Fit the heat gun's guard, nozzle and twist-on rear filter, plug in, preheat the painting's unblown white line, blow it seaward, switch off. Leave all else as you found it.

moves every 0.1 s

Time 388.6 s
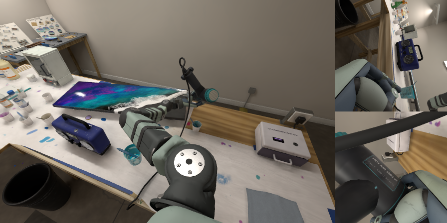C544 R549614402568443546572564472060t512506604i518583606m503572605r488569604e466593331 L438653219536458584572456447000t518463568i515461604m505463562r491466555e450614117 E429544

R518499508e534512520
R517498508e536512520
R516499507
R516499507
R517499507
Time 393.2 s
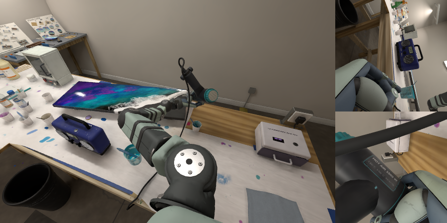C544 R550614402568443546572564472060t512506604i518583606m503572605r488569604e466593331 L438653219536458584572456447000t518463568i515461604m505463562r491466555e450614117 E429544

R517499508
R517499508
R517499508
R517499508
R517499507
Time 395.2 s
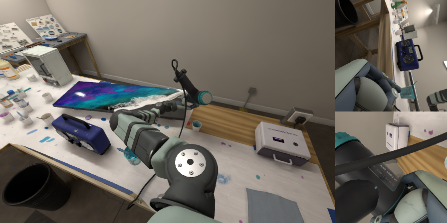C544 R540614396568444546572564472060t512506604i518584606m503572605r488569604e459590326 L438653219536458583572456447000t518463568i515461604m505463562r491466555e451614117 E429544

R480499487e504502503
R480499487e506504504
R479499487e504503503
R480499487e504503503
R480499488e505503504
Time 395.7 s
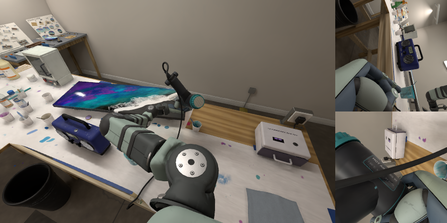C544 R530614390569444546571564472060t512506604i518584606m503572605r488569604e453589320 L438653219536458583572456447000t518463568i515461604m505463562r491466555e451614118 E429544

R482498490e505504504
R495499496e511505512
R509499504e520507522
R518499510e524508527
R518499511e524508526
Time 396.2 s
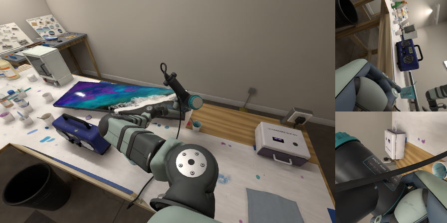C544 R530614390569444546571564472060t512506604i518583606m503572605r488569604e454589320 L438653219536458583572456447000t518463568i515461604m505463562r491466555e451614118 E429544

R517499510e524508525
R516498509e526509525
R517498508e527509525
R517499508e528511524
R517499508e528511523
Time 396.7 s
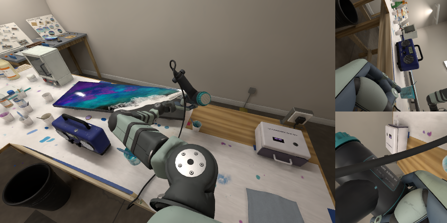C544 R540614396569443546572564472060t512506604i518583606m503572605r488569604e460590326 L438653219536458583572456447000t518463568i515461604m505463562r491466555e451614118 E429544

R517499509e529513522
R517499509e531512523
R517499509e533513523
R517499509e533512522
R517498508e533513520
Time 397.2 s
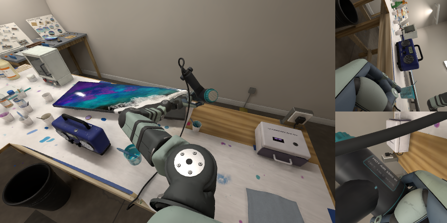C544 R550614402568443546572564472060t512506604i518583606m503572605r488569604e466593332 L438653219536458583572456447000t518463568i515461604m505463562r491466555e450614117 E429544

R517499508e535514520
R517499508e535514519
R517499507e537514519
R516498507e538514518
R517499507e539515517
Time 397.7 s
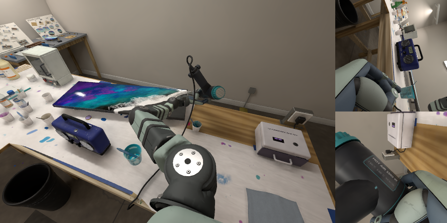C544 R559614407568443546572564472060t512506604i518584606m503572605r488569604e474595336 L438653219536458583572456447000t518463568i515461604m505463562r491466555e450614117 E429544

R516499506e538515515
R510499503e533513512
Re528511509
hold
hold
